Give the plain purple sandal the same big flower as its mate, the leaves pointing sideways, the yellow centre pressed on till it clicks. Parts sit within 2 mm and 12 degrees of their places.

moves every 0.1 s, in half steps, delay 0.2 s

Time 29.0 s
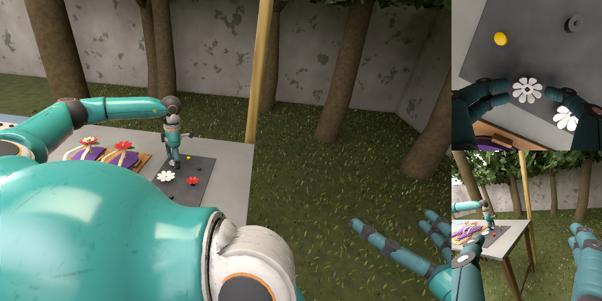C530 R576574320480506598598509519126t500425646i512574647m488574647e548634254 L458636450500600500536500407047t500533630i512468631m488469631e390575419

hold
hold
Lt500494500i500504500m500504500
Lt500493500i500505500m500505500
Li500505500m500505500
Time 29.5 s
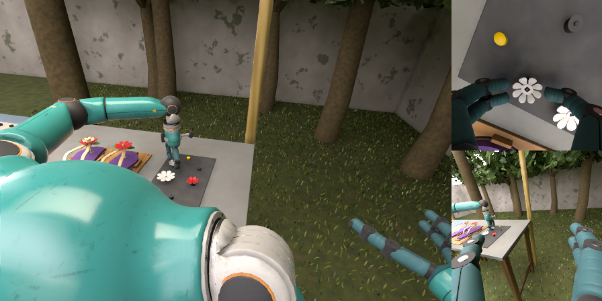C530 R576574320480506598598509519126t500425646i512574647m488574647e548634254 L458636450500600499536499407047t500532629i512468631m488468631e390575419

Lt500496500i500505500m500505500
Li500505500m500505500
Lt500503500i500505500m500501500
Lt500502499i500501499m500501499
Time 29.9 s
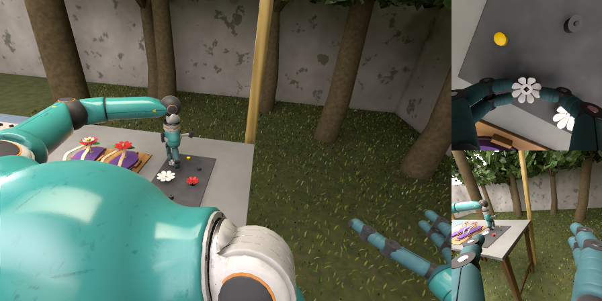C530 R576574320480506598598509519126t500425646i512574647m488574647e548634254 L458636450500600500536499407034t500525629i512474631m488474631e390575419

Lt500499499m500501499
L500500500t500499499
L500494500t500498500i500501500m500502500
L500488500
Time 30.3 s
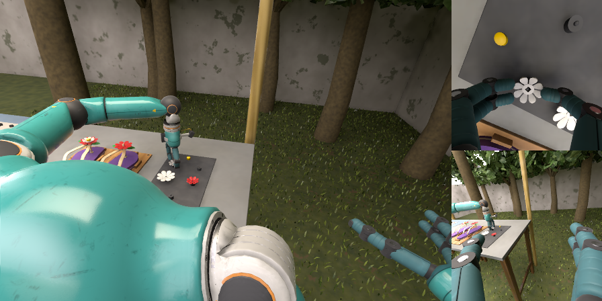C530 R576574320480506598598509519126t500425646i512574647m488574647e548634254 L458636450500600500536499407034t500527629i512476630m488475630e390575419

L500482500
L500476500t500498500i500502500
L500472500
L500472500m500502499
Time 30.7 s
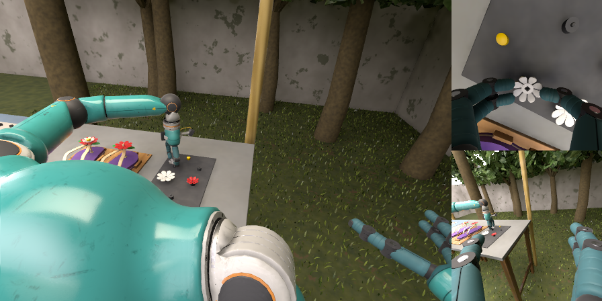C530 R576574320480506598598509519126t500425646i512574647m488574647e548634254 L458633450500600500536500407033t500526629i512476630m488476630e389573419

L500478500
L500486500
L500492500
hold
